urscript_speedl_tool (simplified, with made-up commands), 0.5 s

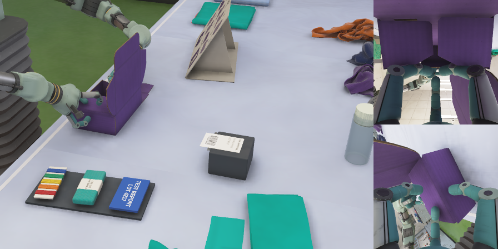R -278 773 1389, 55 59 59, -79 59 16, 51, tips 0 -35 136, 30 17 136, -28 15 134. L -220 773 1565, -28 39 -88, 89 45 -8, 14, tips 0 15 133, 13 -8 133, -13 -7 132. Base. Camera 1656, 1 51 86, 100 -3 0

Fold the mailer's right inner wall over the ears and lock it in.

right: speedl(in_tool([-0.007, 0.001, 0.030, -0.04, 0.49, 0.00]), a=5)
right: rq_move(155)
right: set_thumb([0.000, 0.000, 0.000])
right: set_index([0.000, 0.000, 0.000])
right: set_middle([-0.004, 0.005, 0.001])
left: speedl(in_tool([0.000, 0.000, 0.000, 0.00, 0.00, 0.00]), a=5)
left: rq_move(221)
left: set_thumb([0.000, 0.000, 0.000])
left: set_index([0.000, 0.000, 0.000])
left: set_middle([0.000, 0.000, 0.000])
set_base([0.000, 0.000, 0.000])
